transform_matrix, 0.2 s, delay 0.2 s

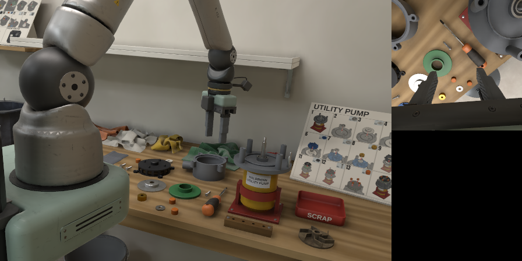R 499 -75 200, -1 0 -100, -50 -87 1, 62. Base. Camera -325 -480 448, 84 48 -25, 51 -86 7
matrix: 0.868 -0.497 -0.006 0.499 -0.497 -0.868 -0.003 -0.075 -0.004 0.006 -1.000 0.200; gripper: 0.062
base: 0.000 0.000 0.000

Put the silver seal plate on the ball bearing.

matrix: 0.996 -0.086 -0.006 0.477 -0.086 -0.996 -0.002 0.031 -0.006 0.003 -1.000 0.148
